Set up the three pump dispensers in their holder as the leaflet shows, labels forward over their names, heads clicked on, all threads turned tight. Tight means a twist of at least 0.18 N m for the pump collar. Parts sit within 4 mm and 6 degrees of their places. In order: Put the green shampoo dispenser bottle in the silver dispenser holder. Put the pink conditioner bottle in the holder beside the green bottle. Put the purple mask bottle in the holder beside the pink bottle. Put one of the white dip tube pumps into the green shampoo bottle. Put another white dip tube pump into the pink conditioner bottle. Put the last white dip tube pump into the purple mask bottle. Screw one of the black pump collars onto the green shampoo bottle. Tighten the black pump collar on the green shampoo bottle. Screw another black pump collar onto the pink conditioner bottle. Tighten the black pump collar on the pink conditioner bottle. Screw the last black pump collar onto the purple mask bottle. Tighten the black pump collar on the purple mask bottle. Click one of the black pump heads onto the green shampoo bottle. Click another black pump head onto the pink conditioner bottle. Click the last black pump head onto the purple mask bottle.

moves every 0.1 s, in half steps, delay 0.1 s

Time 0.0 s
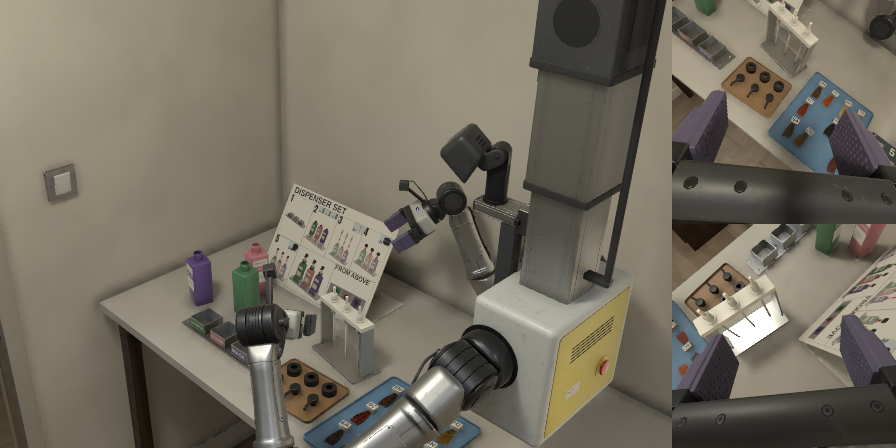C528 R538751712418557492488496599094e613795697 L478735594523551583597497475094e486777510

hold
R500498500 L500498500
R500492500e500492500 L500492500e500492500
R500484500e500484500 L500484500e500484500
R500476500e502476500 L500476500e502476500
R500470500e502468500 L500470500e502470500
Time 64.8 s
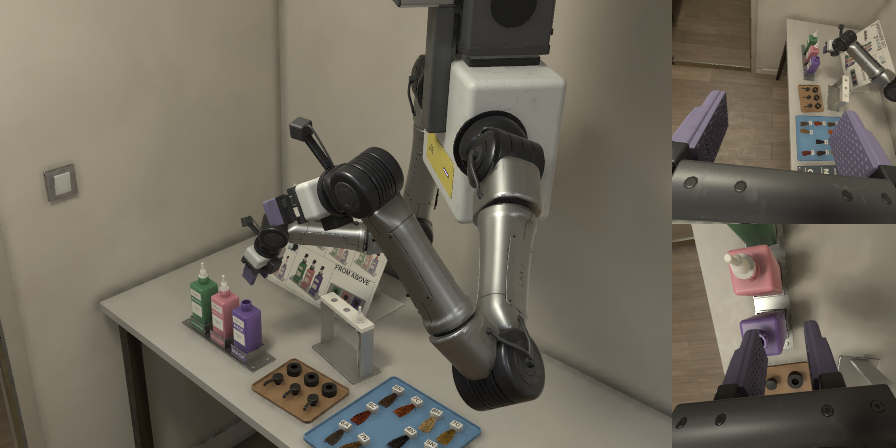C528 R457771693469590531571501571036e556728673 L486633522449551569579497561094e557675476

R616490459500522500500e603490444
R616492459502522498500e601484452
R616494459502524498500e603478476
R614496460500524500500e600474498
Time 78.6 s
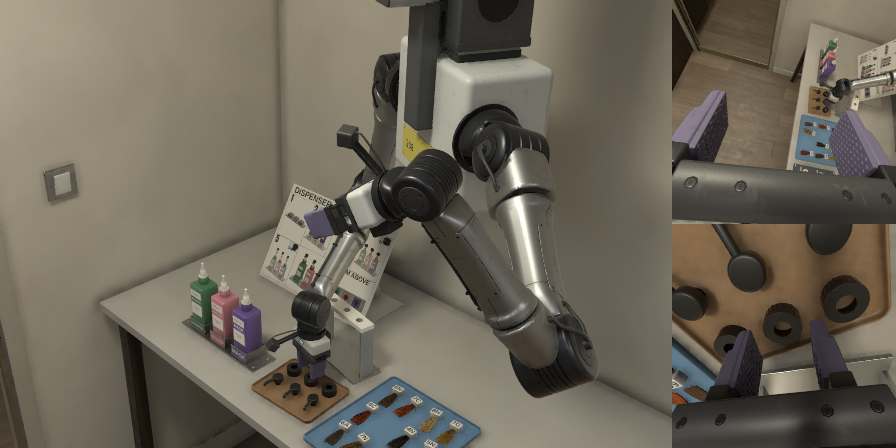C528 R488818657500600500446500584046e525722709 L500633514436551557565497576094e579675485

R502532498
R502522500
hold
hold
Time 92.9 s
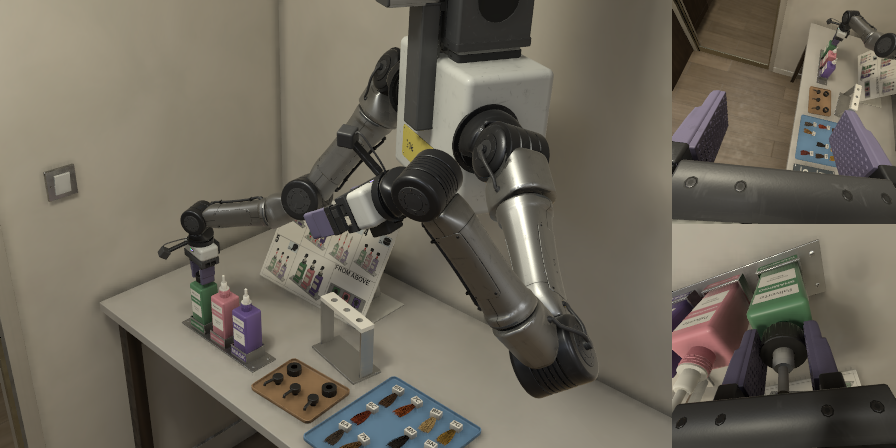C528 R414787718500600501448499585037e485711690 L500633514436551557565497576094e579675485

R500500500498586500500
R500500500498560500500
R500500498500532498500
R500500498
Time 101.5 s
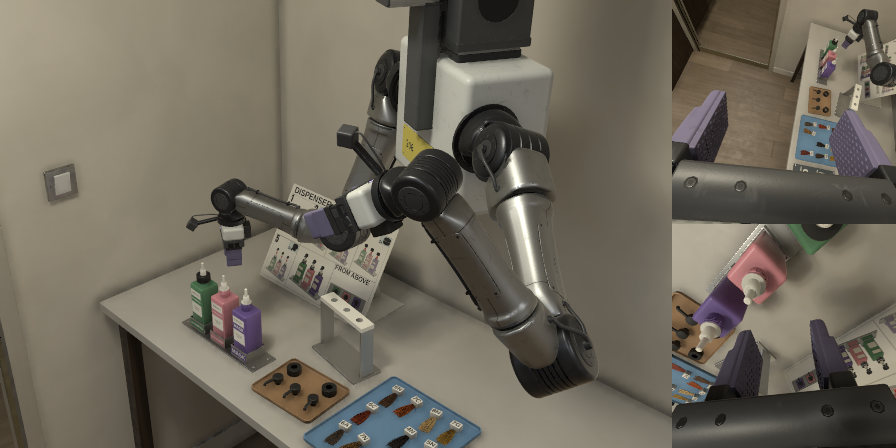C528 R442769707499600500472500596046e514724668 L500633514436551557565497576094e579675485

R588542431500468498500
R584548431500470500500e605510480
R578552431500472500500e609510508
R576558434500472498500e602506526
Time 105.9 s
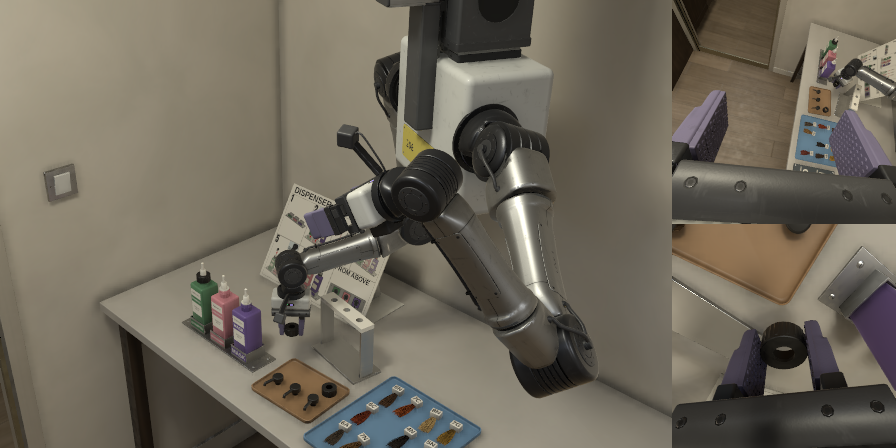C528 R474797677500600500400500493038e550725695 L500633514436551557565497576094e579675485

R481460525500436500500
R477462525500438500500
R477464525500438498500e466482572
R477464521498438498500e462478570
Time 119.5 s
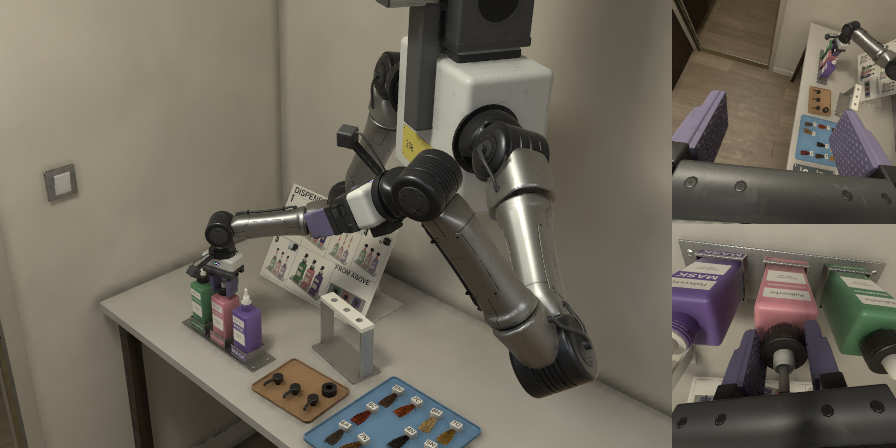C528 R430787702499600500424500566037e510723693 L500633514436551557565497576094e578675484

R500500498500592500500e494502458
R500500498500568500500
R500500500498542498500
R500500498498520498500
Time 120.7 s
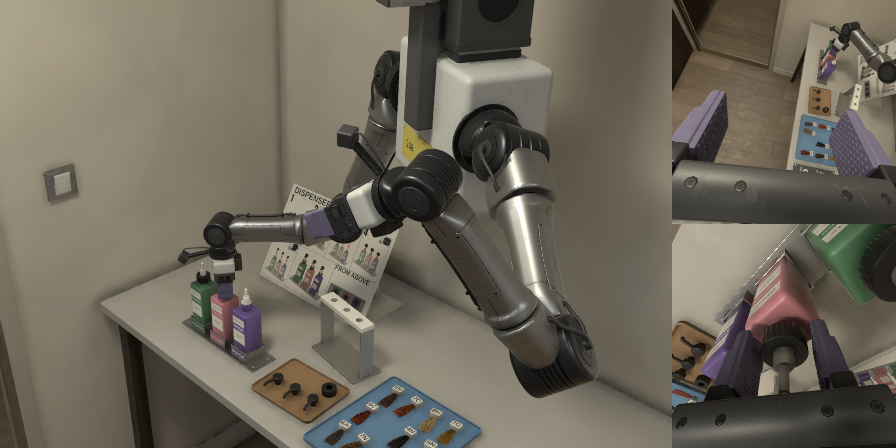C528 R431787702500600500481500598047e509723685 L500633514436551557565497576094e579675485

R500500500500478500500
R500500500500456500500
R500500502500430500500
R500500500500408500500
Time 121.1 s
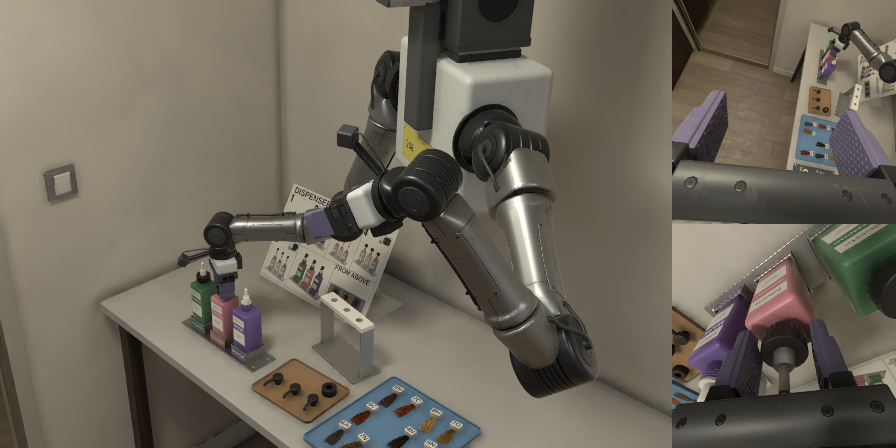C528 R430787702500600500450500587046e509723689 L500633514436551557565497576094e579675485

R500500502500400498500e503494556
R500500500498396498500
R502500502498396500500
R502500500500398500500
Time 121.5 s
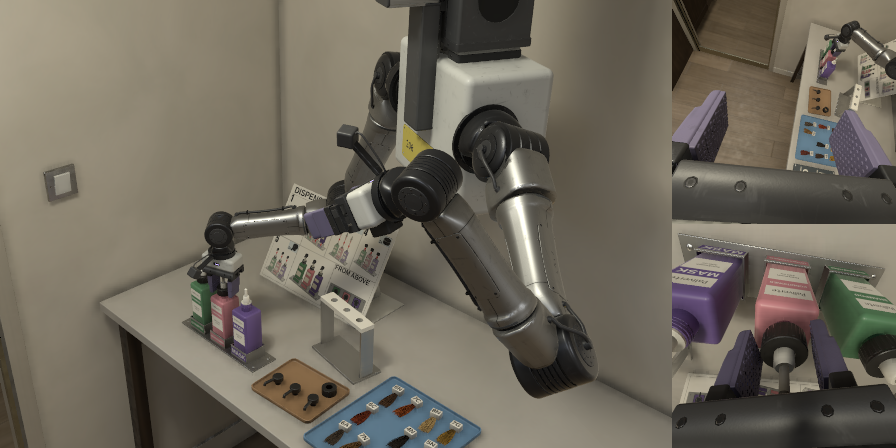C528 R431787702500600500403500526046e510721701 L500633514436551557565497576094e578675484

R500500500500398500500
R498500500498398500500
R500500500500396498500
R500500500500396500500
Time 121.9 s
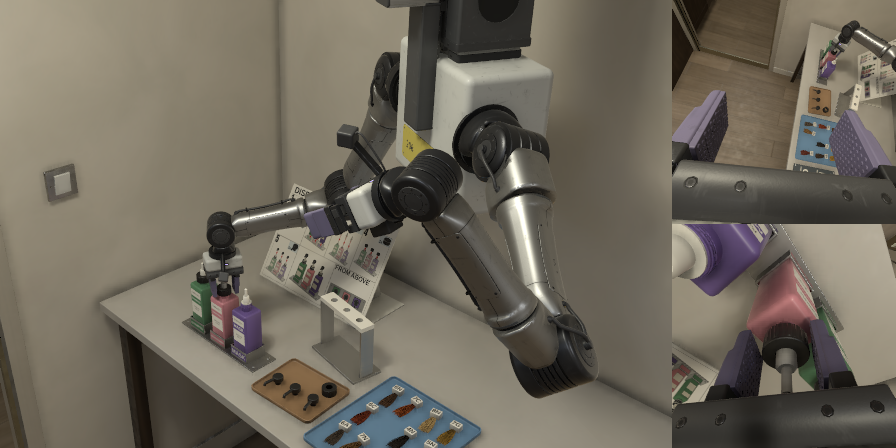C528 R431787702500600500409500459046e509719708 L500633514436551557565497576094e578675484

R500500500498396500500
R500500502500396498500
R498498500500398500500
R498498500500398500500
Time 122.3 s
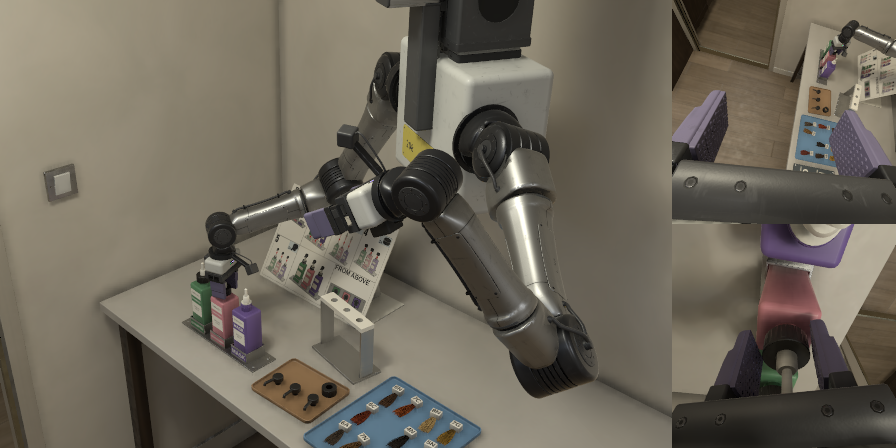C528 R430787702500600500475500403046e505713718 L500633514436551557565497576094e579675484

R502500500500396500500
R500500500500396500500
R500500500500398498500
R498500500500400498500
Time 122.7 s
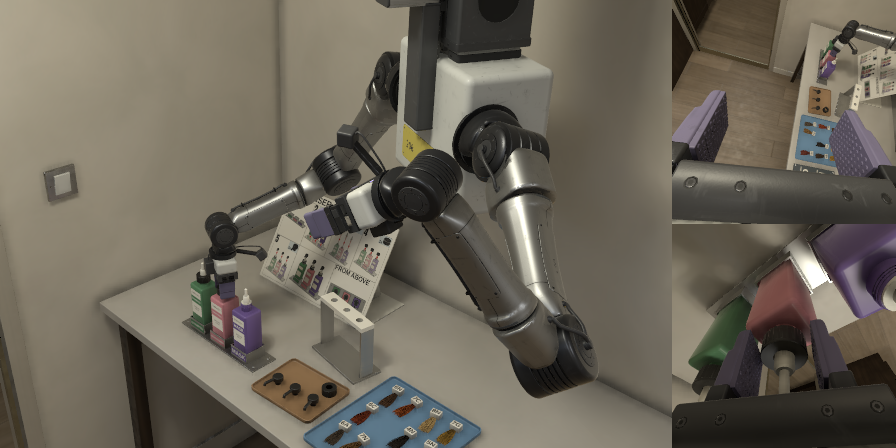C528 R431787702500600501543501410046e503710723 L500633514436551557565497576094e578675484

R500500500500420500500
R500500500498444500500
R500500500500470500500
hold
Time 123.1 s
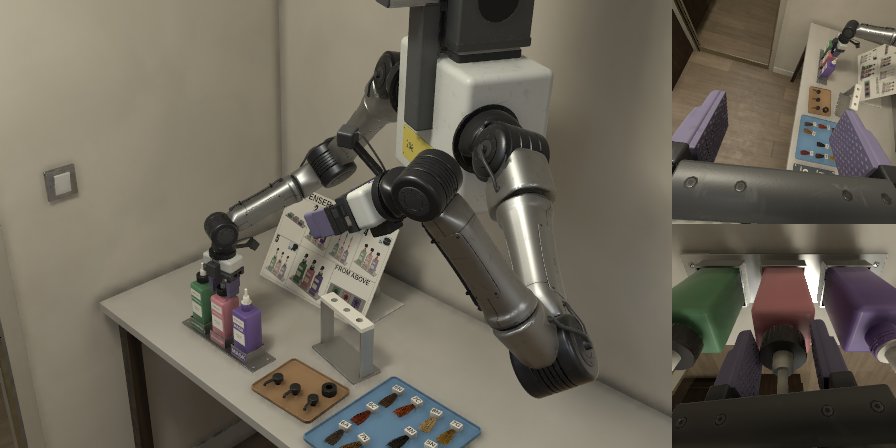C528 R430787702500600501584501446046e500705727 L500633514436551557565497576094e579675484

hold
hold
R500500500500500500487
hold
hold
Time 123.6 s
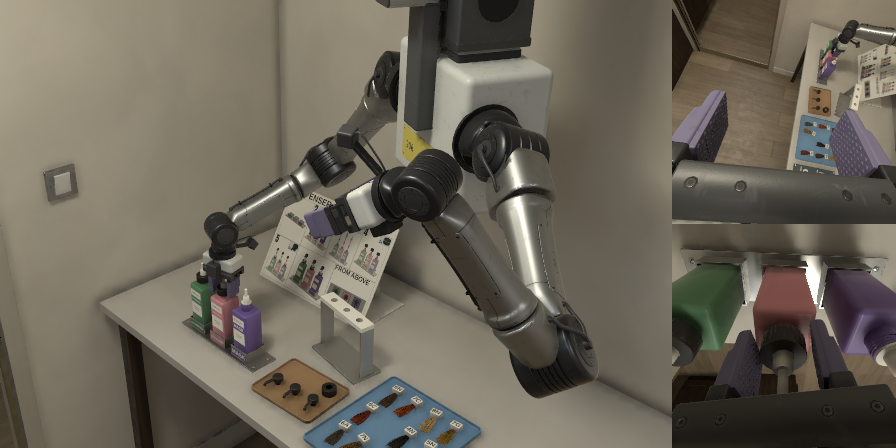C528 R431787702500600501584501446046e500705727 L500633514436551557565497576094e578675484

hold
hold
hold
R500500500500504500495
R500500500500522500500
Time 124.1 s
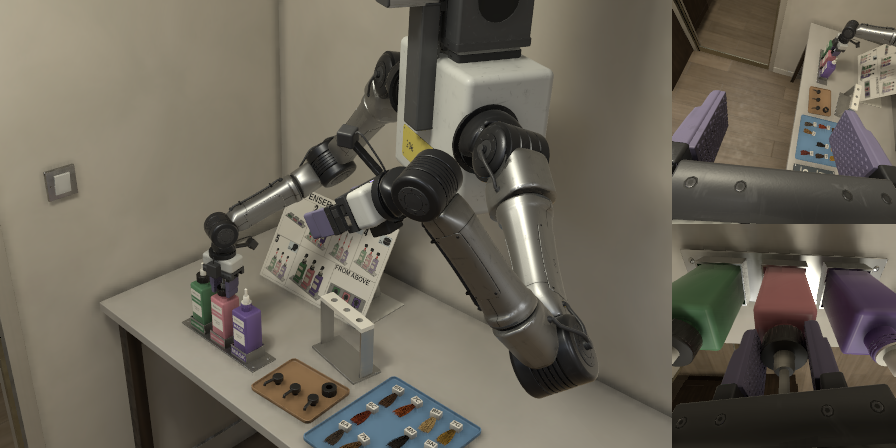C528 R431787702500600501584501445037e500706727 L500633514436551557565497576094e578675484

R500500500498546500500
R500500498498574500500
R500500498500594500500
R500500498500602500500
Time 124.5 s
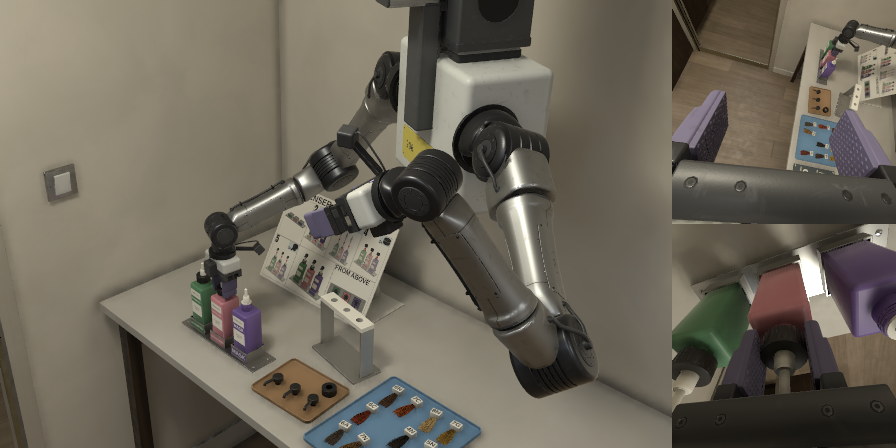C528 R431787702500600501545501411037e502709724 L500633514436551557565497576094e578675484

R500500500498606500500
R500500500498606502500
R500500500500606500500
R500500500500606500500
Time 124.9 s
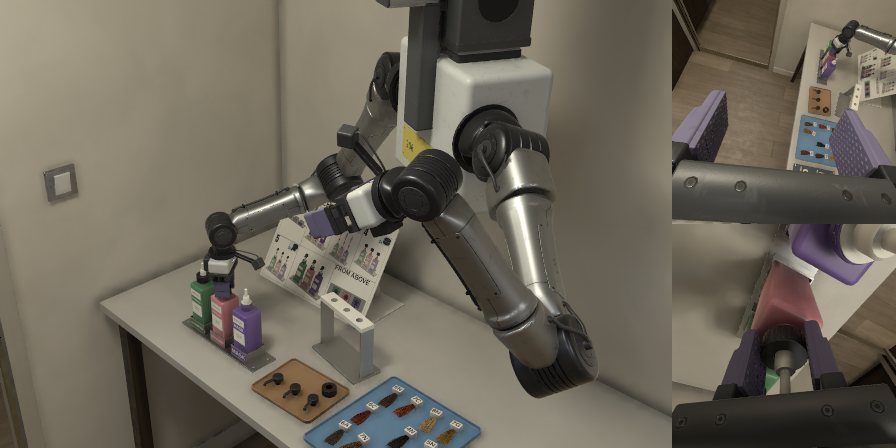C528 R431787702500600500466500406037e506714718 L500633514436551557565497576094e579675484

R500500500500606500500e512516467
R500500500500606500500
R500500500500606500500
R500500500502604500500
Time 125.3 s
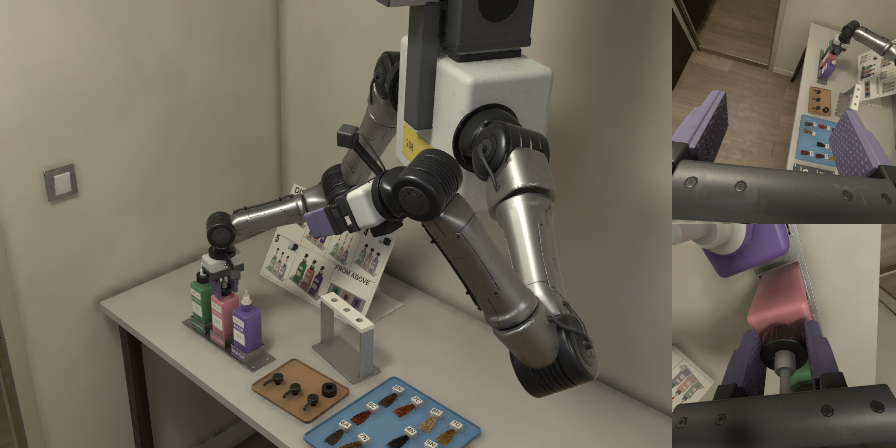C528 R430787702500600499408500460037e508718709 L500633514436551557565497576094e579675485

R500500500502604500500
R500500500500606500500
R500500500500606500500
R500500500500600500500e500510458
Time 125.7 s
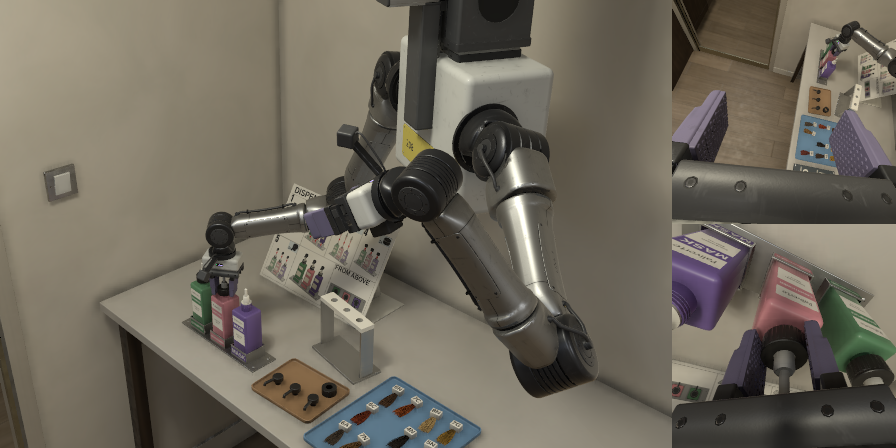C528 R431787702500600499404500529037e510721701 L500633514436551557565497576094e579675485

R500500498500592500500
R500500500500576500500
R500500500500562500500
R500500500500554500500
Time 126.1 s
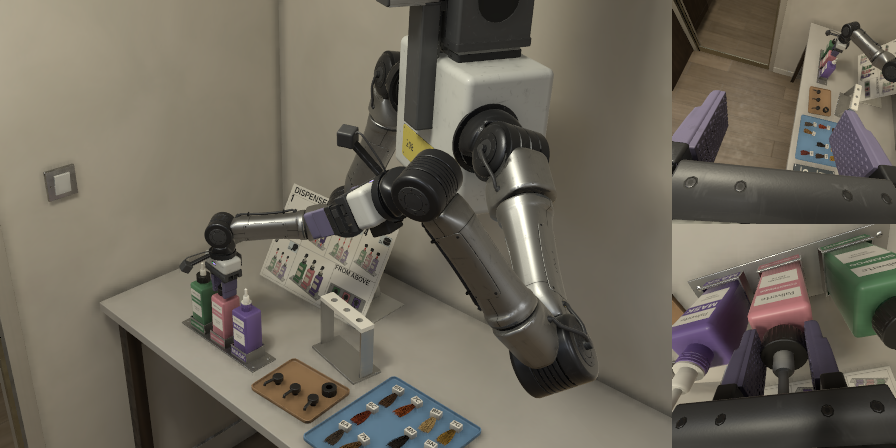C528 R431787702499600500441500581037e510722692 L500633514436551557565497576094e579675485

R500500500500552500500
R500500498500550500500
R502500498500542498500
R502500498500524498500
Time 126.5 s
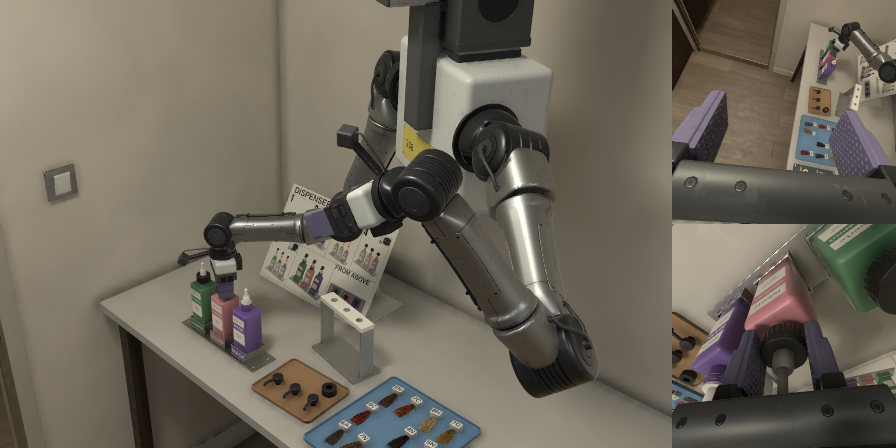C528 R430788702500600500474500597038e509723686 L500633514436551557565497576094e579675485

hold
R500500500
hold
R500500500500500500510
R500500500500500500509
hold
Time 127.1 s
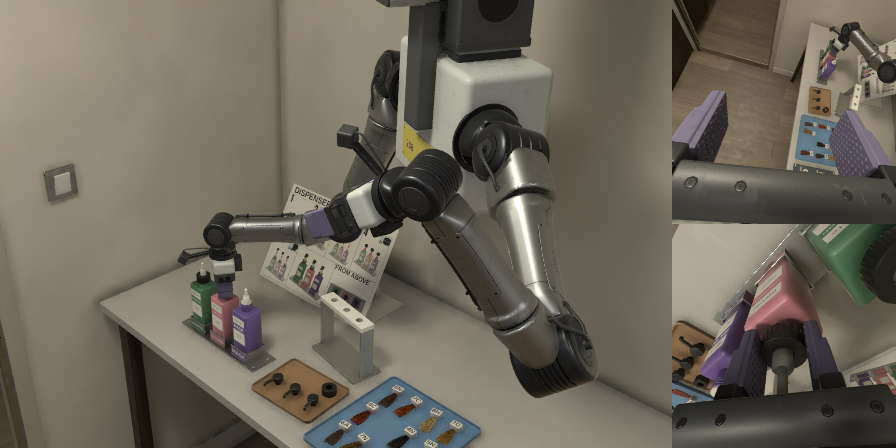C528 R431788702500600500480500598037e508723685 L500633514436551557565497576094e579675485

hold
hold
hold
R500500500500498500500
R500500500500482500500e505502516
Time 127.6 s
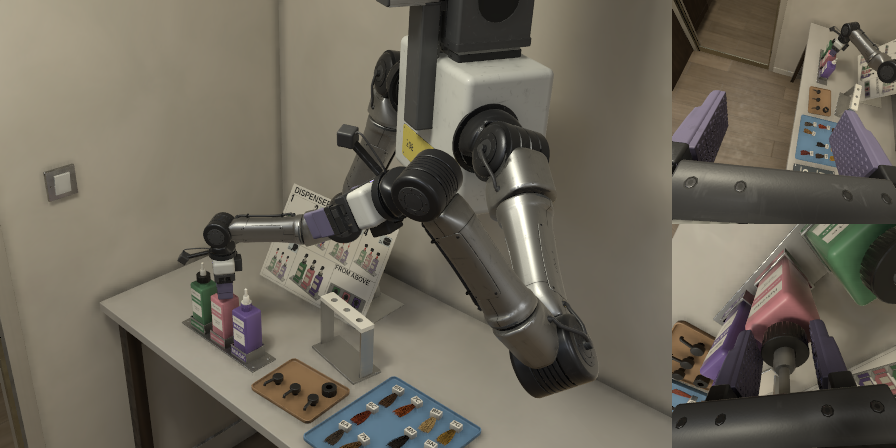C528 R431788702500600500480500598046e508723685 L500633514436551557565497576094e579675485

R500500500500462500500
R500500502500436500500
R500500500498418500500
R502500500498428500500
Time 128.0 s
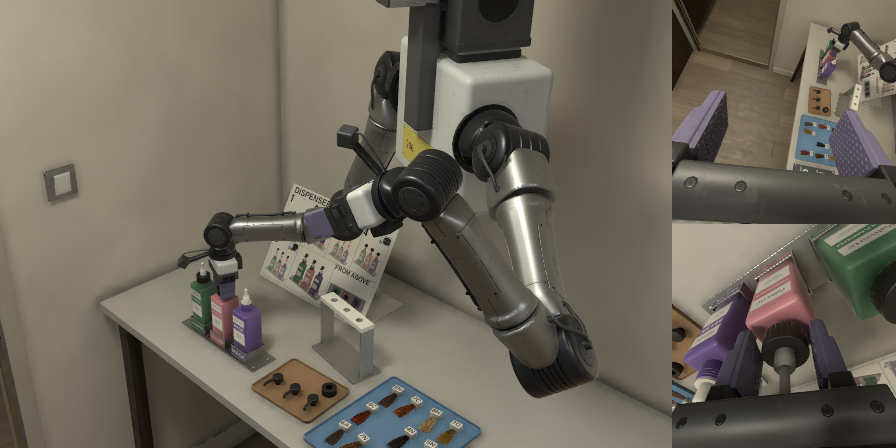C528 R430788702500600500446500584046e509723692 L500633514436551557565497576094e578675484

R500500500500450500500
R500500498500474500500
hold
R500500500
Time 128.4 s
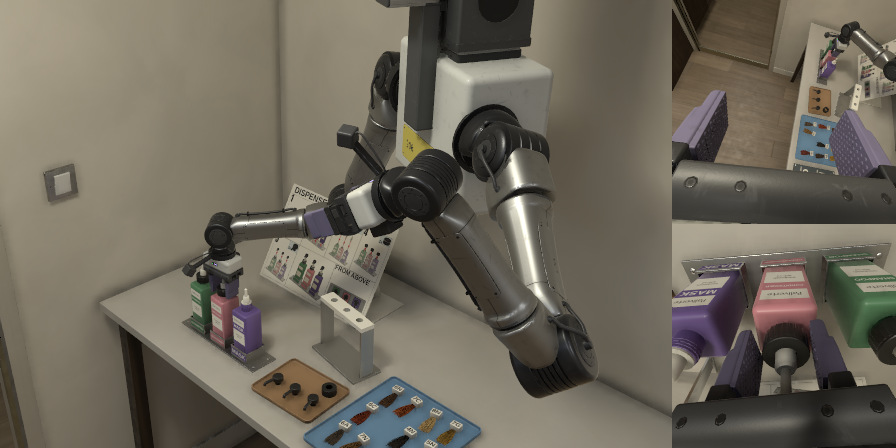C528 R431787702500600500422500563046e510722695 L500633514436551557565497576094e579675484

hold
R500500500500500500487
hold
hold
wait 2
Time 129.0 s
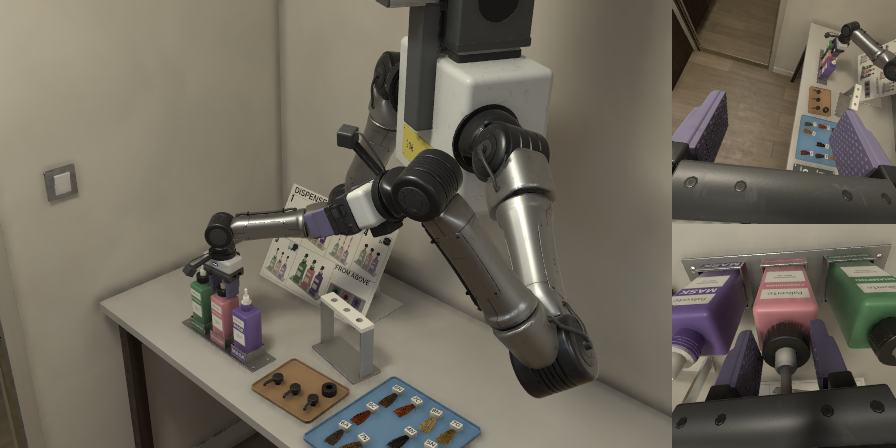C528 R431788702500600500422500562038e510722695 L500633514436551557565497576094e579675485

hold
R500500500500504500500
R500500500500518500495
R500500500500534500500
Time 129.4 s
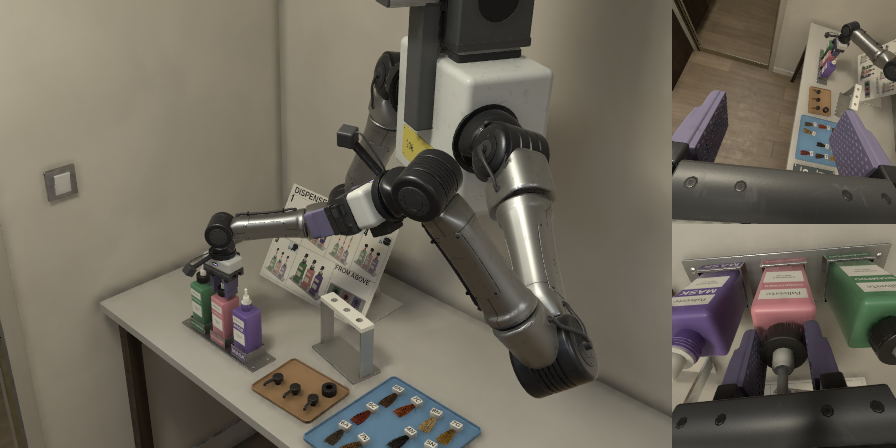C528 R431788702500600500425500566037e510722694 L500633514436551557565497576094e579675485

R500500500500546500500
R500500500500552500500e497500482
R500500498500552500500
R502500500500554498500
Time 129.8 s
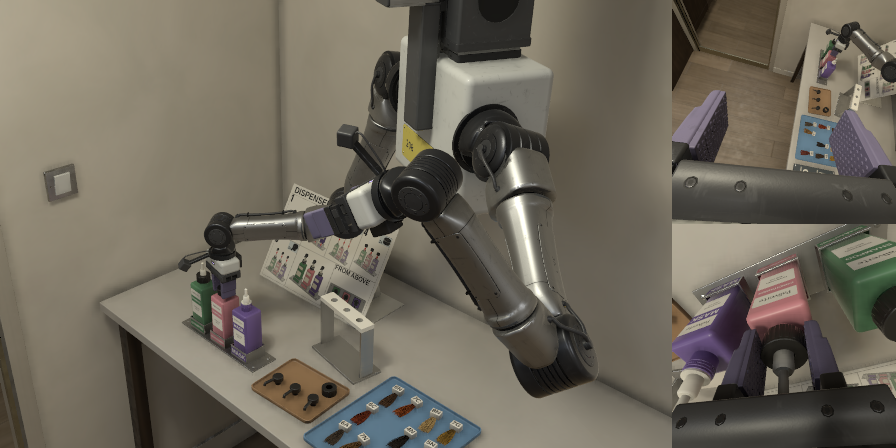C528 R430788702499600500448500586038e509723691 L500633514436551557565497576094e579675485

R502500500500550498500
R502500498500542500500
R502500498500526500500
hold
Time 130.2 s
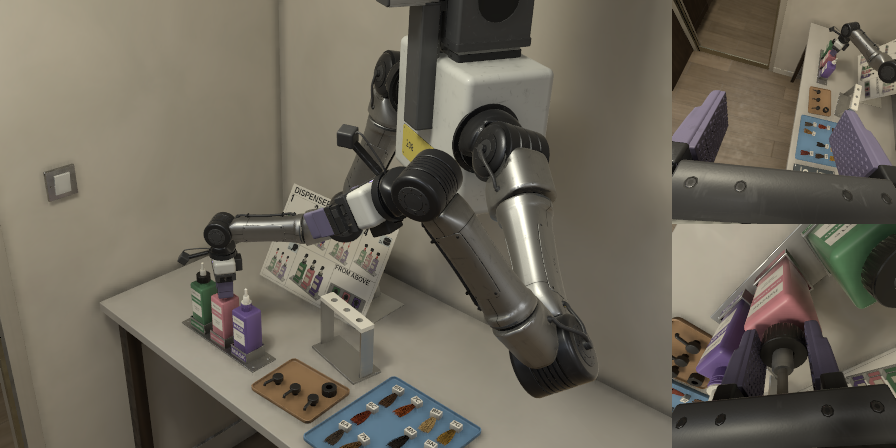C528 R431788702500600500479500598037e509723685 L500633514436551557565497576094e579675485

hold
R500500500500502500510
R500500500500502500509
hold
hold
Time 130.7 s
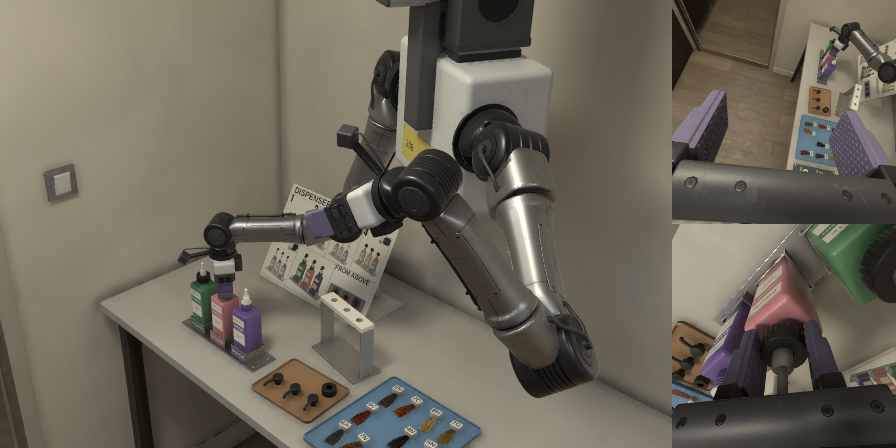C528 R431788702500600500481500598044e509723685 L500633514436551557565497576094e579675485

hold
hold
R500500500500496500500
R500500500500476500500
R500500502500452500500
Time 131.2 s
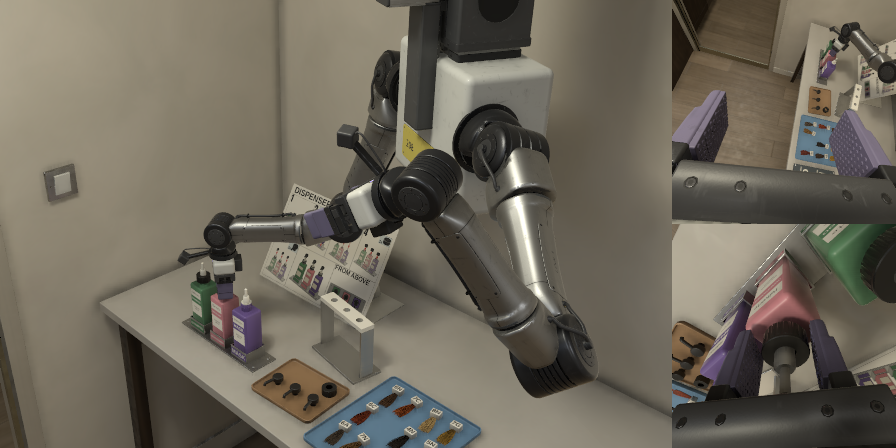C528 R431788702500600500477500597046e509723686 L500633514436551557565497576094e579675485

R500500502500424500500
R500500500500402500500e505496554
R500500500500392498500
R500500502500390498500
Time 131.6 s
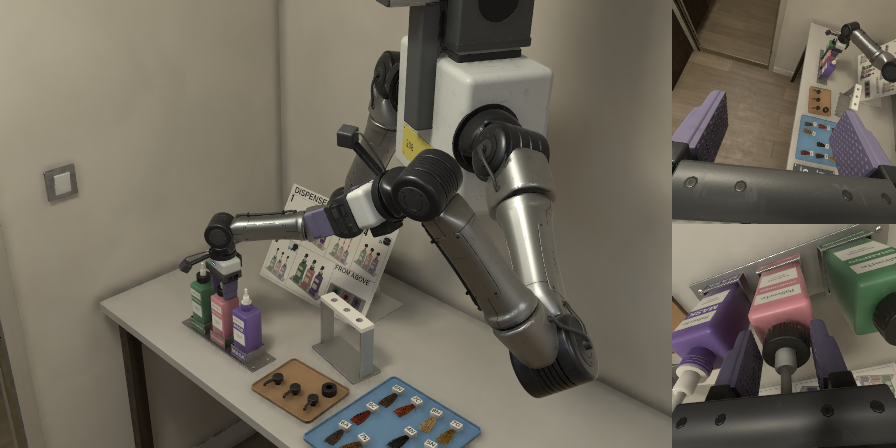C528 R431788702500600500432499573046e510722693 L500633514436551557565497576094e579675485

R500500500498390500500
R500500500498392500500
R500500500500392500500
R500500500500394498500
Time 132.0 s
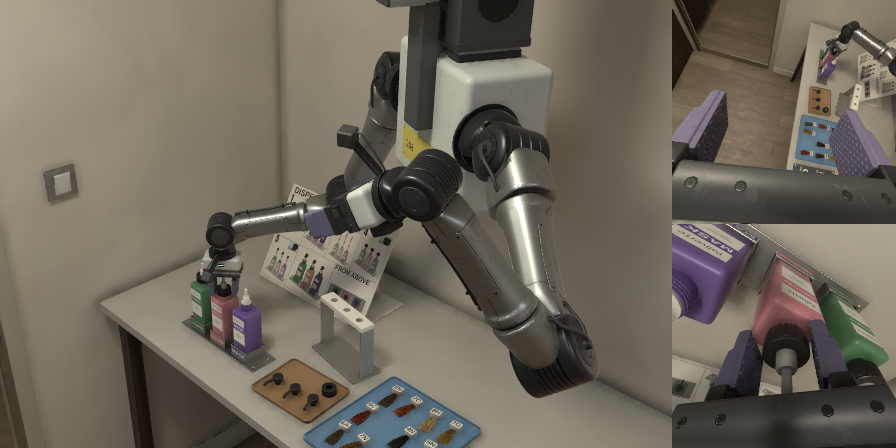C528 R430788702500600500401500488046e509719707 L500633514436551557565497576094e579675485

R502500500500414498500
R500498500498440500500
R500500500498466500500
hold
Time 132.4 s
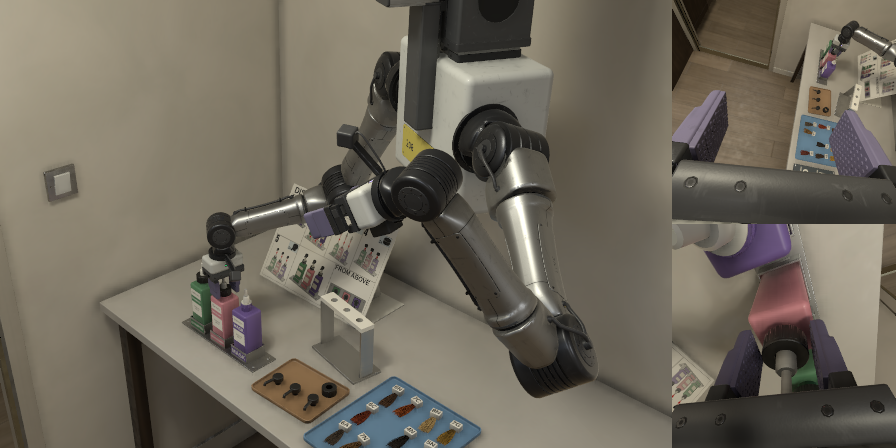C528 R431787702500600500424500436046e508717712 L500633514436551557565497576094e579675485

hold
hold
R500500500500502500486
hold
R500500500500500500500
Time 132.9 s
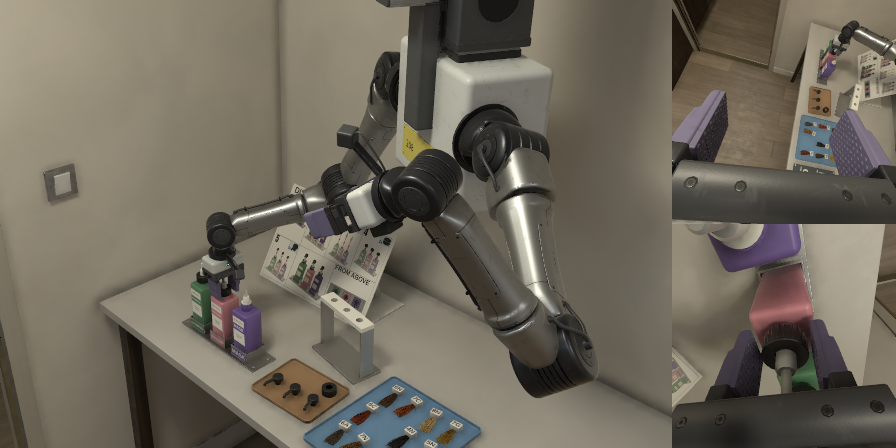C528 R431788702500600500424500434046e508717712 L500633514436551557565497576094e579675485

hold
hold
hold
R500500500500504500500
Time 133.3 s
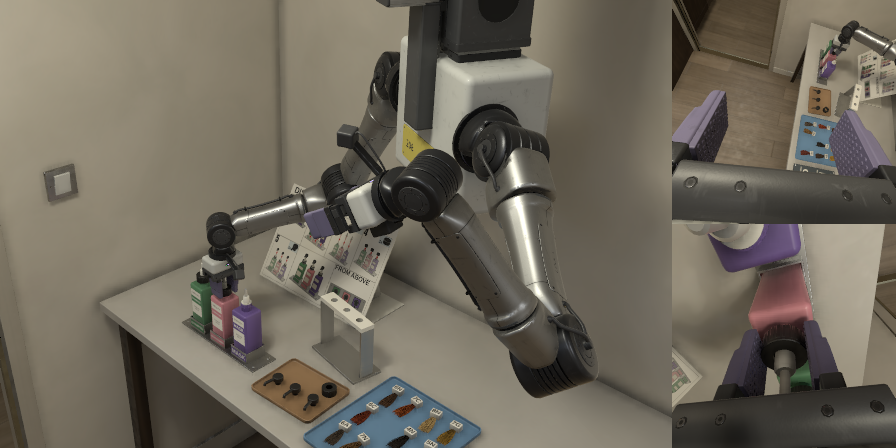C528 R431788702500600500425500434037e508717712 L500633514436551557565497576094e579675485

R500500500500524500495
R500500500500550500500e503506486
R500500500500582500500
R500500502502608500500
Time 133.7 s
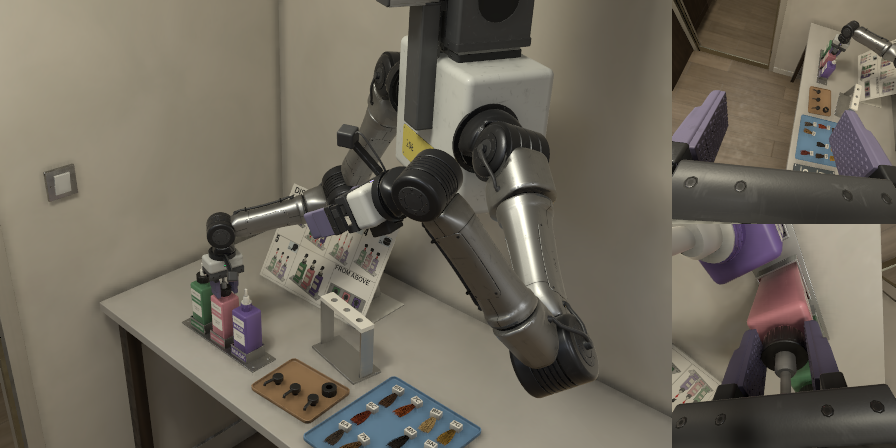C528 R430787702500600499407500464038e508718709 L500633514436551557565497576094e579675485

R502500502502618500500
R502500502500616500500
R502502502500614500500
R502502500502606498500
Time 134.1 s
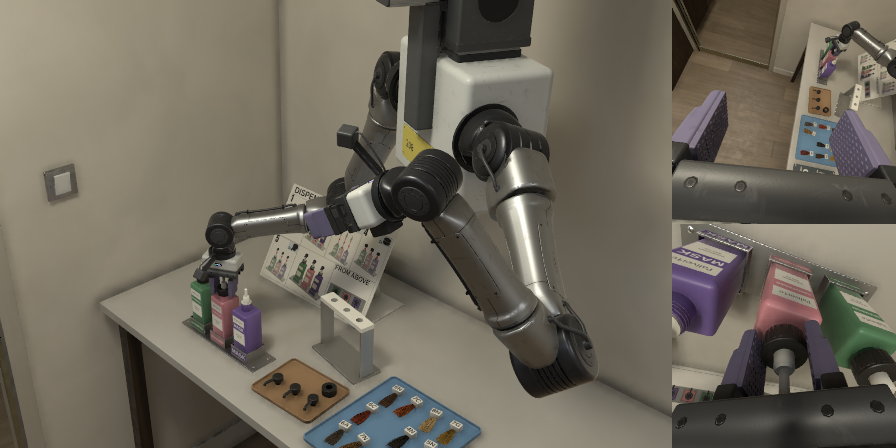C528 R430787702499600499407500538038e510721700 L500633514436551557565497576094e579675485

R502502498500588498500e498506462
R502500498500570500504
R502500500500562500500
R500500496500558500504
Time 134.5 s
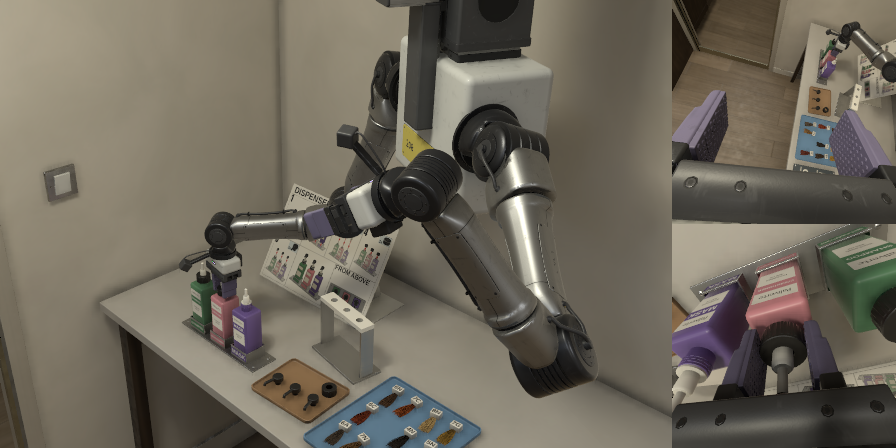C528 R431787702500600500446500584037e510723692 L500633514436551557565497576094e579675485

R500500498500554500500
R500500498500546500504
R500500498500528498500
hold
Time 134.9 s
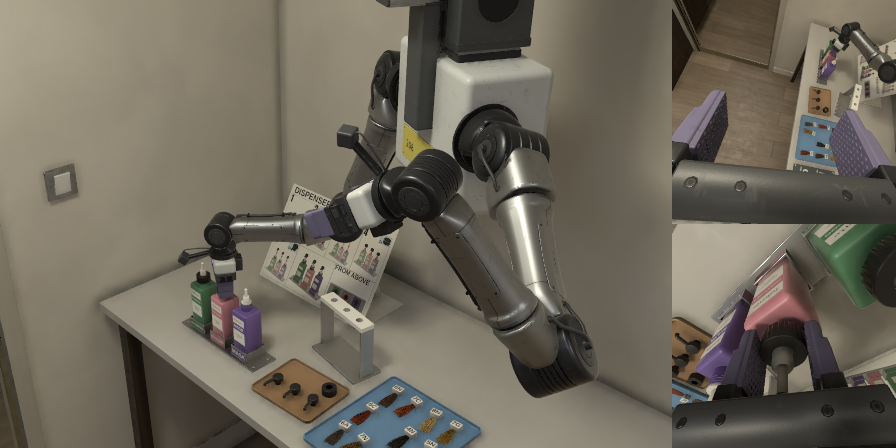C528 R431787702500600500478500598038e509723686 L500633514436551557565497576094e579675485

hold
hold
hold
hold
R500500500500502500510
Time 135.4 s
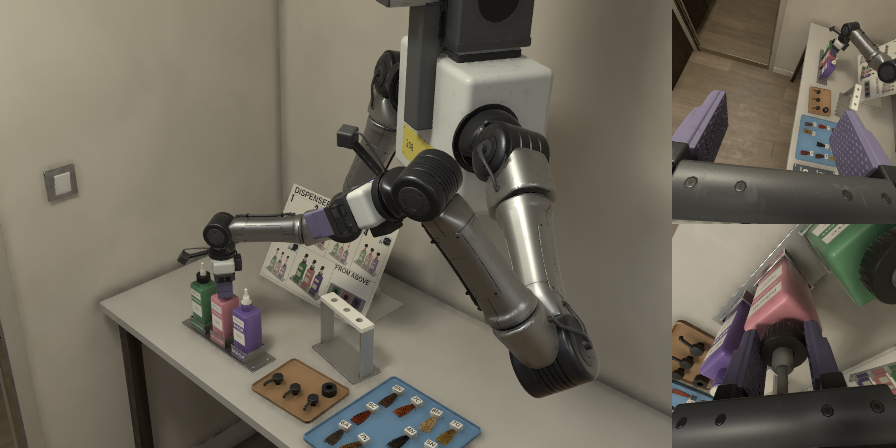C528 R431787702500600500480500598037e508723685 L500633514436551557565497576094e579675485

R500500500500502500509
R500500500
hold
R500494500
R500480500
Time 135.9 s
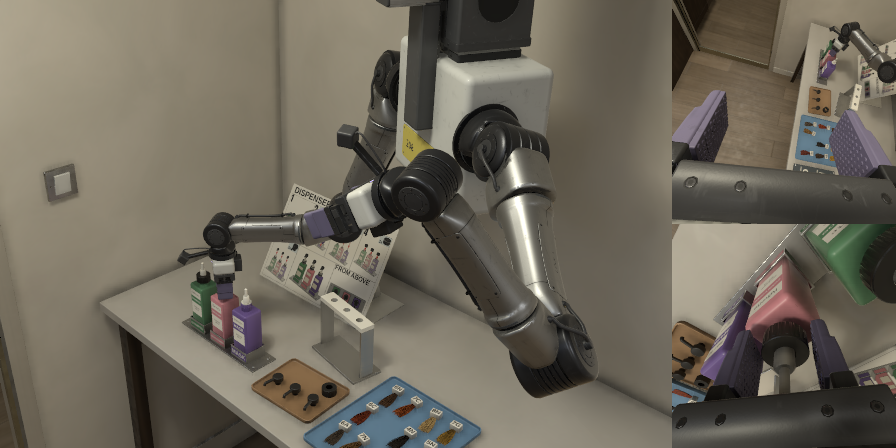C528 R431787702500600500481500598046e508723685 L500633514436551557565497576094e579675485

R504464502
R508448506500498500500e521506509
R524440505500492500500
R544438500500488500500
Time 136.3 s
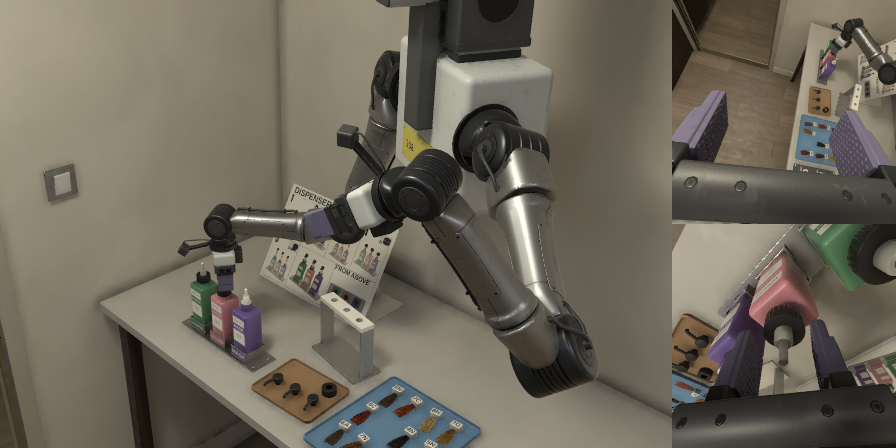C528 R431780702500600500480500598046e511724685 L500633514436551557565497576094e579675485

R567452482498484500500
R586474465498480500500
R595496451500480498500e597512485
R597514442500480498500e599506482
